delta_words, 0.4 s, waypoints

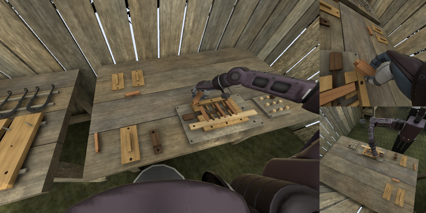R 203 435 370, -3 100 1, -85 -3 53, 24, tips 13 21 104, 20 58 105, 5 58 105, -8 35 47, -18 35 43. Base. Camera 534, 0 82 58, 100 0 0

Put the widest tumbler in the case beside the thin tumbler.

R right 55 down 1 near 27 ccw 27 close 15t501510497i499496499m500496499r500499500l500500500 B500500500
